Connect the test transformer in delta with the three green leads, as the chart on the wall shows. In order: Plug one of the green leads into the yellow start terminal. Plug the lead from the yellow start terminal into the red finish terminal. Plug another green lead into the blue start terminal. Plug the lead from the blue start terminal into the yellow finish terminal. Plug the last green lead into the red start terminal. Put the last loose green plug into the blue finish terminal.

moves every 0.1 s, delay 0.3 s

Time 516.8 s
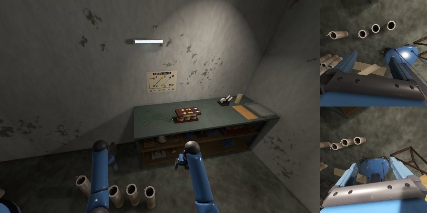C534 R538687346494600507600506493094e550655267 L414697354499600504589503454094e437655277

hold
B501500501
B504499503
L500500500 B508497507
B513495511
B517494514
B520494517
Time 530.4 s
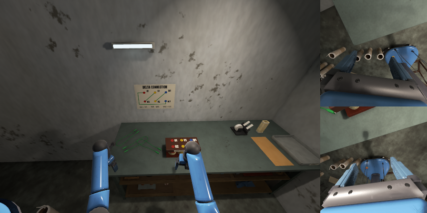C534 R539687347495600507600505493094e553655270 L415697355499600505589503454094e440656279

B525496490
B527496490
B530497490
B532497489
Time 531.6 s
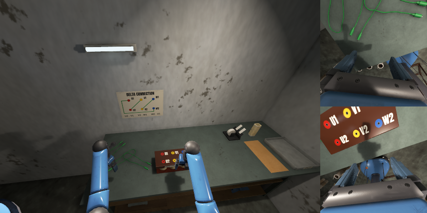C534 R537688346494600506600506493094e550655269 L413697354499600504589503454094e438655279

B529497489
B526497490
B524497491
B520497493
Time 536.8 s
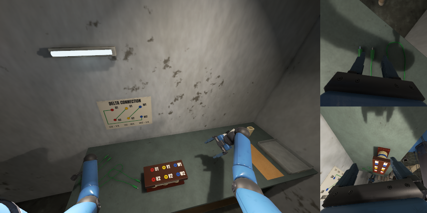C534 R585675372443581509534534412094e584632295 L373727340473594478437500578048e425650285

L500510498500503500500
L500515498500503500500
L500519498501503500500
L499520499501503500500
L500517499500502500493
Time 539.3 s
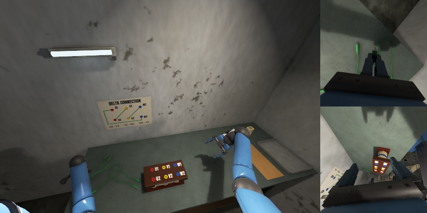C534 R586675372443581509534534412094e584632295 L370705341482598510436481574012e428656272

L494452500515497494500
L495453499515497493500
L495453500515498493500
L495453500515498493500
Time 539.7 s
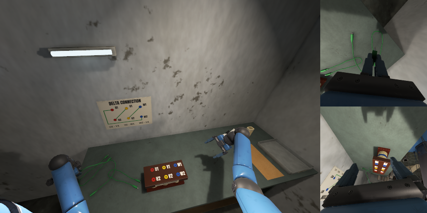C534 R585675372443581509534534412094e584632295 L368684341490594532430470565012e426656269

L496452499515497492500
L497452498515497492500
L498452497514498492500
L500452496514498491500
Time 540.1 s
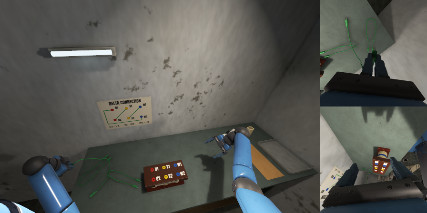C534 R586675372443581509534534412094e584632295 L366665341498586551425465556012e421655268

L502451497514498491500
L505452497514498491500
L508451498514498490500
L513453499513499489500
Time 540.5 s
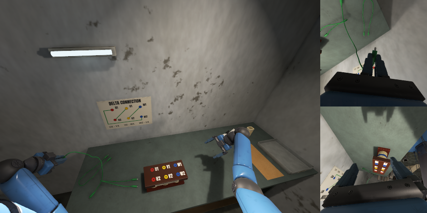C534 R586675372443581509534534412094e584632295 L366644340506573568418464545012e414653267

L518454500512500489500
L525459502510500490500
L531464505509500490500
L537472510506500491500
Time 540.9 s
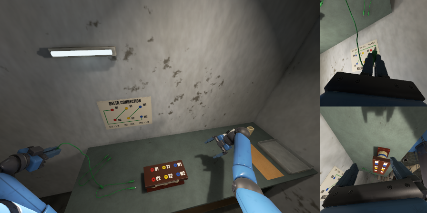C534 R586675372443581509534534412094e584632295 L372623339514557581412470537012e409650267

L542481513504501492500
L544489516502501493500
L543496518500501494500
L542502520498502495500
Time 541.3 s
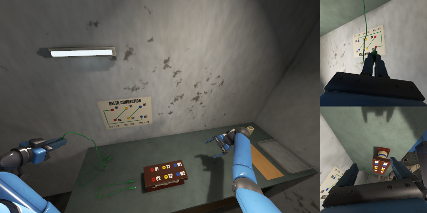C534 R586675372443581509534534412094e584632295 L390609344522546586408480534012e411651270

L541506521497502496500
L540510521496502497500
L539513522496502497500
L537516523495502498500
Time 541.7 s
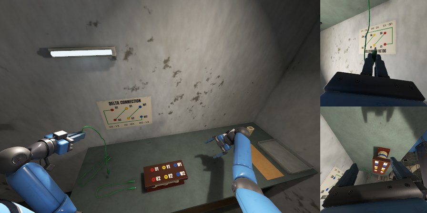C534 R585675372443581509534534412094e584632295 L409611353527547584408487537012e419652274

L535518524494502498500
L532519523494502498500
L527519521495502498500
L522517519495502498500
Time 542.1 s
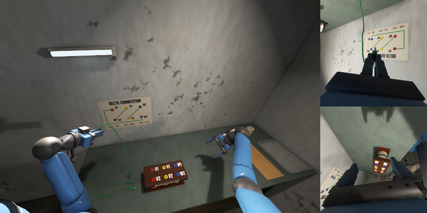C534 R585675372443581509534534412094e584632295 L425618364531553579409494540012e428653278

L518515515495501499500
L512511511497501499500
L508507507498501499500
L504504504
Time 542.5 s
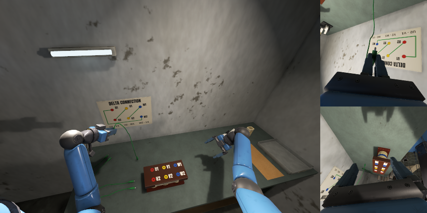C534 R585675372443581509534534412094e584632295 L435626371534558574410499543012e433653281

L502502502
hold
hold
hold
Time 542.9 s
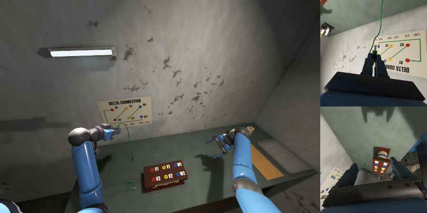C534 R585675372443581509534534412094e584632295 L436628373535559573410500543012e434653281

hold
hold
hold
hold
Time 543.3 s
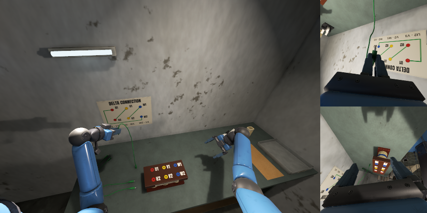C534 R585675372443581509534534412094e584632295 L436628373535559573410500543012e434653281

hold
hold
hold
hold
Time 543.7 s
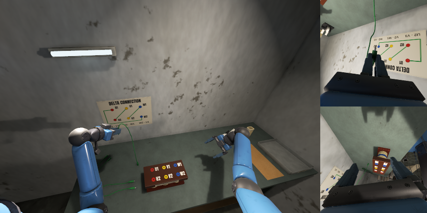C534 R585675372443581509534534412094e584632295 L436628373535559573410500543012e434653281

hold
hold
hold
hold
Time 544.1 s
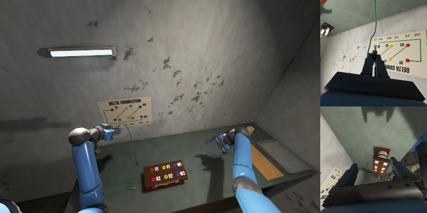C534 R585675372443581509534534412094e584632295 L436628373535559573410500543012e434653281

L505501504500499499500
L511504511499497498500
L522510522499493497500
L533514532499490496500
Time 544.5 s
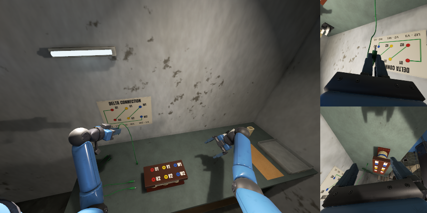C534 R586675372443581509534534412094e584632295 L438628375535559573409501542012e434653282

L539519534500489496500
L540522532501489498500
L540526528501488500500
L540529523502488501500
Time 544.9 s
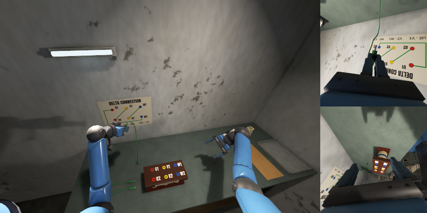C534 R586675372443581509534534412094e584632295 L450634386529559576405506531012e442653283

L540533517503489503500
L540535511504490504500
L540537504505491506500
L538539496505492507500
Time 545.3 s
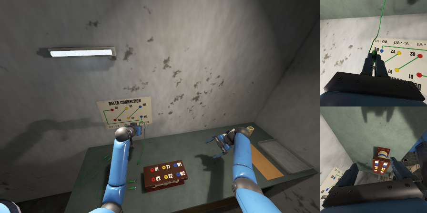C534 R585675372443581509534534412094e584632295 L468647397514557581401504514012e451654281

L536539487505494507500
L533538479505495507500
L530536471505496507500
L526533466505497506500
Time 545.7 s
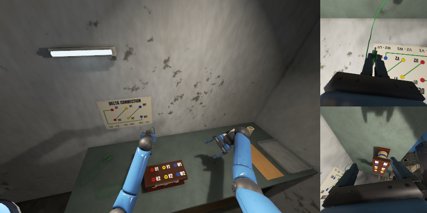C534 R585675372443581509534534412094e584632295 L484665396498552586400494502012e457656274

L523530461505497503500
L521528457505498501500
L519525454506499499500
L516522453506499497500
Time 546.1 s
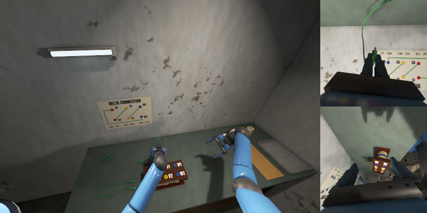C534 R585675372443581509534534412094e584632295 L497680381489544589401485495012e458659263

L513520455505499494500
L510517461504499492500
L506516472503499493500
L504514483502499494500
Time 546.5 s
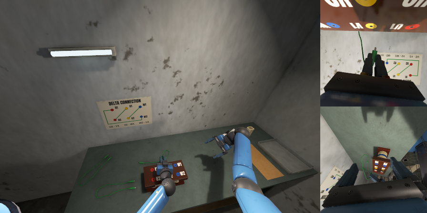C534 R585675372443581509534534412094e584632295 L504690361489537592401490493012e453661252

L502510493501499495500
L500506499
hold
hold
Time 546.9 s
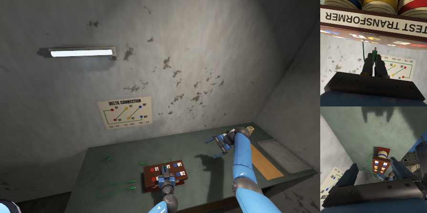C534 R586675372443581509534534412094e584632295 L506696352491535593400500491012e450661249

hold
L500501505
L500503510501500500500
L499503512
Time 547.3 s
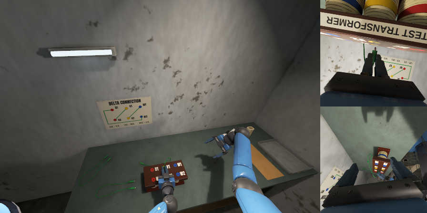C534 R585675372443581509534534412094e584632295 L506697353492535593400500491012e450661249

L499502512
L500502509
L500502504
L500504501499500500500
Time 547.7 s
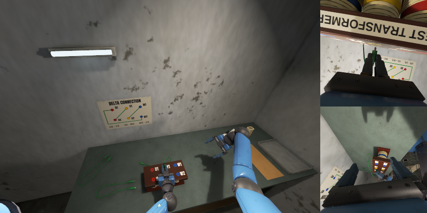C534 R585675372443581509534534412094e584632295 L506698358491534594400500491012e452661251

L500507500
L500510499499500500500
L499514500497500500500
L499514501
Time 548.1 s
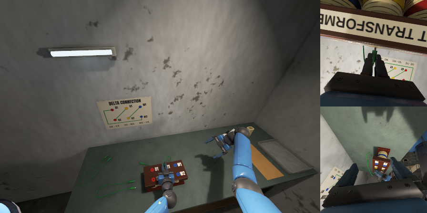C534 R586675372443581509534534412094e584632295 L506699359491534594400500491012e453661252

L499515501
hold
hold
L500507500
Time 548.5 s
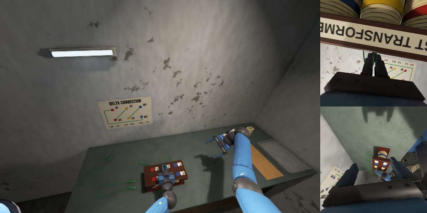C534 R586675372443581510534534412094e584632296 L506701359491534594400500490012e454661253

L500503500
L500500499
L500498499
hold
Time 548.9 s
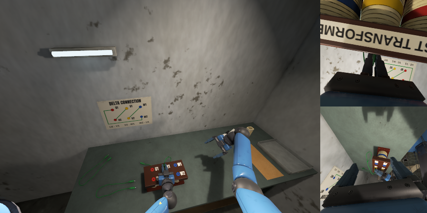C534 R586675372443581509534534412094e584632295 L506701359491535593400500490012e454661253

hold
L500498499500500500524
hold
hold
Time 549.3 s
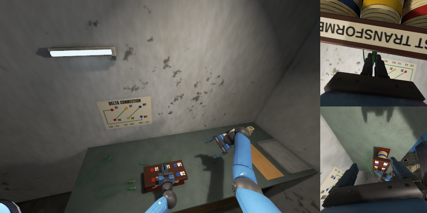C534 R585675372443581509534534412094e584632295 L506701358491536593400500491012e453661252

hold
hold
hold
L500500499
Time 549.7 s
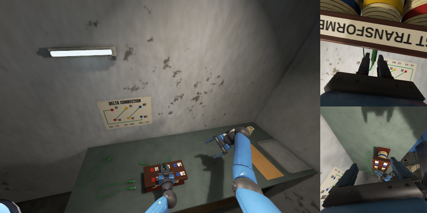C534 R585675372443581509534534412094e584632295 L506700358491536593400500491036e453661252

L501498493498501502500
L501494484496502506500
L499488471492504513500
L495483462488506519500
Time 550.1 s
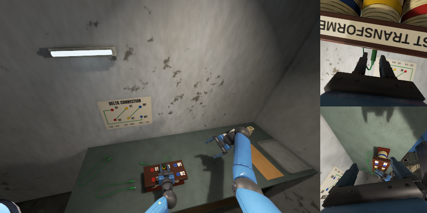C534 R585675372443581509534534412094e584632295 L506700357491537592400499491036e452661251

L491482467485508523500
L486484477483510524500
L483487488482511524500
L480490498482512523500
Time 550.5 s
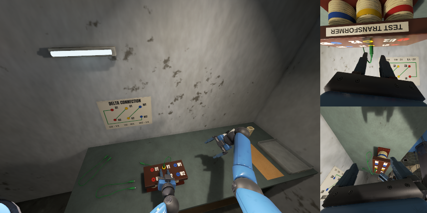C534 R586675372443581509534534412094e584632295 L504693342487552585406468506036e447661247

L477491506482513522500
L476492512482514522500
L475493517481515521500
L473495522480516520500
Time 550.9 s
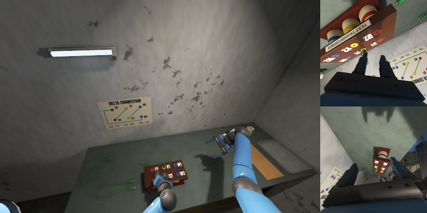C534 R585675372443581509534534412094e584632295 L494688342482568571425444535036e446661246

L473497526480517519500
L472498530480518518500
L472500534479519517500
L472502537478520516500
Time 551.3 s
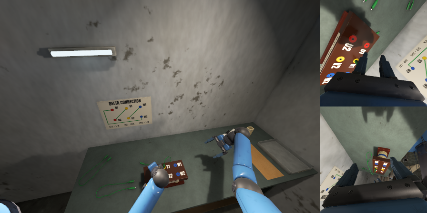C534 R585675372443581509534534412094e584632295 L484687351476580556452440564036e453661255

L472505539478520515500
L473507540477521513500
L476510538477521511500
L479513533478520510500
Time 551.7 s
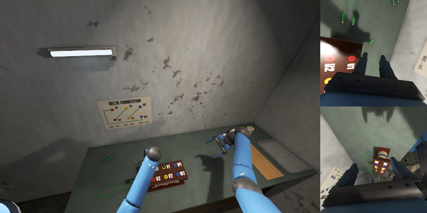C534 R585675372443581509534534412094e584632295 L471688367469588535488460591036e459656275

L486516524482517508500
L492516514487513505500
L497511506493508502500
L499506501497503501500
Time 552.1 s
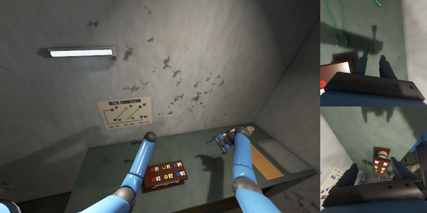C534 R586675372443581509534534412094e584632294 L462694381463592515520492598036e461645296

hold
hold
hold
hold
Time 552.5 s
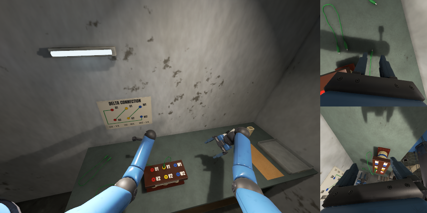C534 R585675372443581509534534412094e584632295 L461697383462592511527500596036e462642300

R500501500 L500502500
R500506500e500507500 L500507500e500507500
R500514500e500516500 L500514499e500515500
R500520499e500521500 L500520499e500521500
R500525500e500522499 L500524500e500521500
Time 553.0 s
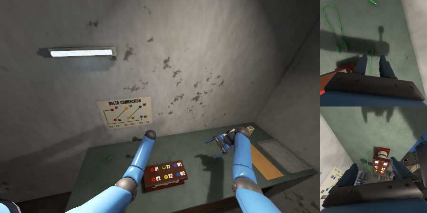C534 R586675372443581509534534412094e584632295 L461698383462592511527500596036e462643300

R500526500e500521500 L500526501e500521500
R500522500e500521500 L500522500e500520500
R500520500e500520500 L500520500e500520500
R500519499e500521500 L500519499e500520500
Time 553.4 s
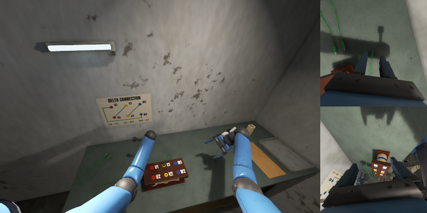C534 R585676372443581509534534412094e584633295 L461699383462592511527500596036e462644300

R499519499e500521500 L500519499e500520500
R500519500e500520500 L500519500e500520500
R500519500e500520500 L500519500e500520500
R500519500e500520500 L500518500e500520500
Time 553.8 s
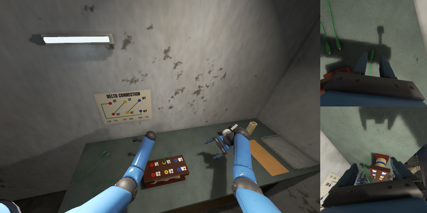C534 R586676372443581509534534412094e584633295 L461699383462592511527500596036e462644300

R500516500e500520500 L500515500e500520500
R500508500e500515500 L500509500e500516500
hold
hold
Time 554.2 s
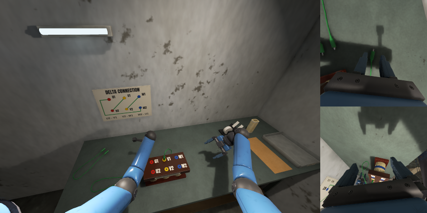C534 R585676372443581509534534412094e584633295 L461699383462592511527500596036e462644300

hold
hold
hold
L499505499500501501497
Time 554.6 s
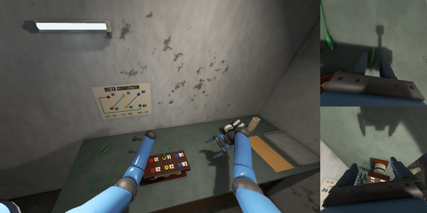C534 R586674372443581509534534412094e584631295 L461697383462592511527500596036e462643300

L499510499
L500515499500501501500
L500517499500501502500
L500518499
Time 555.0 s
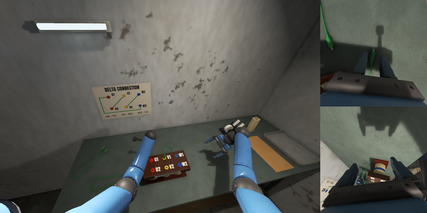C534 R585675372443581509534534412094e584631295 L461699383461592511528500596036e462643299

L500516500
L500511500501501500500
L500506499
L500502499500500500492
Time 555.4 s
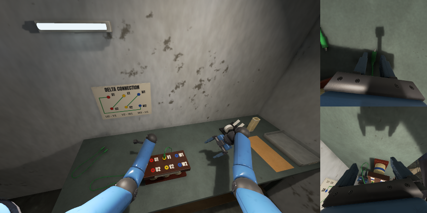C534 R585674372443581509534534412094e584631295 L461706383460591511529501596036e463642300

hold
L500501500500500500474
hold
hold
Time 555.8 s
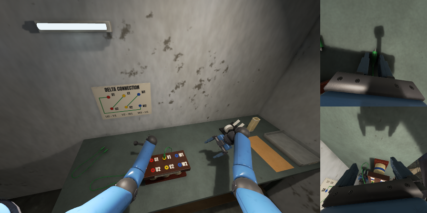C534 R586674372443581509534534412094e584631295 L461708383460591512529500596026e463642300

hold
hold
hold
L500495504501499498500
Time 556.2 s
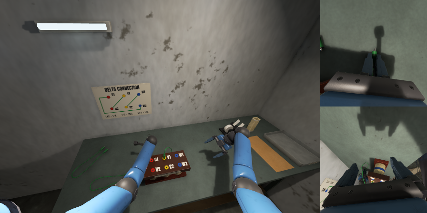C534 R585674372443581509534534412094e584631295 L461708383459591512529500596013e463642300

L502487508503498494500
L506470508506495489500
L511455505509492484500
L514450496510491480500
L515451487509491479500
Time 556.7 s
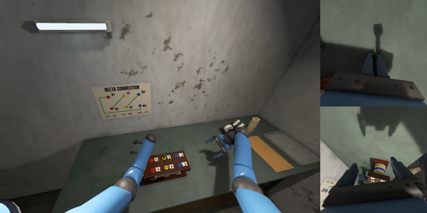C534 R585675372443581509534534412094e584631295 L463702385467593516525493597013e461643298

R500500499 L515454479509490477500
L516458474508489476500
L514464468507489475500
L513469463506490475500
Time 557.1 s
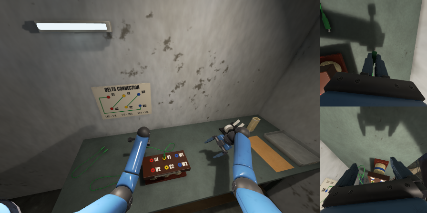C534 R586675372443581509534534412094e584631295 L469680381495596528505473596013e456649291

L511475459505490474500
L510480457505490473500
L508486456504491472500
L507492456502492472500
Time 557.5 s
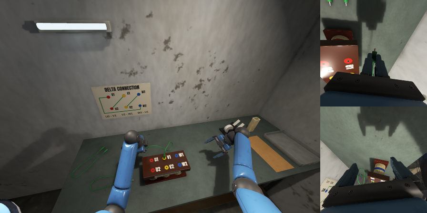C534 R586675372443581509534534412094e584632295 L475666365525589539478466592013e451657275

L507498458501493472500
L507502461501493472500
L508505467501494474500
L508508475500495477500
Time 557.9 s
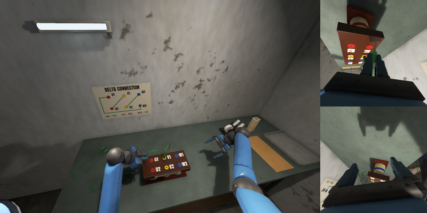C534 R586675372443581509534534412094e584632295 L479662344557567548452479585013e447661249

L508510485500497482500
L507510494500498487500
L506507499500499492500
L503504501500500496500
